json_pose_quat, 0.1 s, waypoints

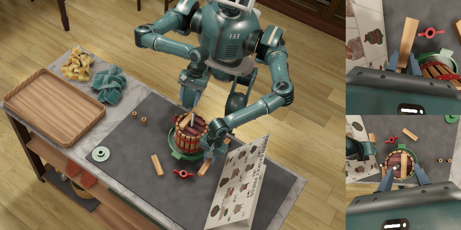R 495 13 319, 36 2 -93, 6 -100 0, 52. L 604 176 126, 15 -1 -99, -10 -99 -1, 24. Base. Camera 1473 369 1594, -55 -24 -80, -44 90 4
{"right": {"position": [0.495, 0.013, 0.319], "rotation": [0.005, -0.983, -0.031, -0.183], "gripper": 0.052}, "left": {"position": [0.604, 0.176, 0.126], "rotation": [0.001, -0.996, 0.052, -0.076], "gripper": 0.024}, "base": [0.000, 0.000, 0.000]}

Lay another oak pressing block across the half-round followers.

{"right": {"position": [0.560, -0.023, 0.311], "rotation": [0.023, -0.975, -0.120, -0.188]}, "left": {"position": [0.590, 0.167, 0.196], "rotation": [0.001, -0.997, 0.040, -0.071], "gripper": 0.000}}
